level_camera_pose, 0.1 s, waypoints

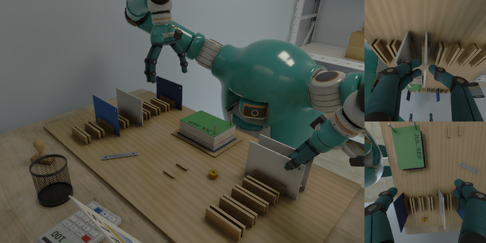R -37 296 863, 12 99 -12, -75 1 -66, 116, tips 0 -67 145, 12 66 147, -12 66 147. L 271 399 543, -35 87 35, -71 0 -70, 14, tips 0 16 146, 12 -15 147, -12 -15 147. Base. Camera 512, 1 48 88, 100 -2 0
R491574466512599488425501434116t500500500i500500500m500500500 L568600386465587535429500430014t500500500i500500500m500500500 B500500500

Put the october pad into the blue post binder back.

R497574460499598480426486434116m500500501 L568601386465587535429500429004t500494500i500505500m500506500
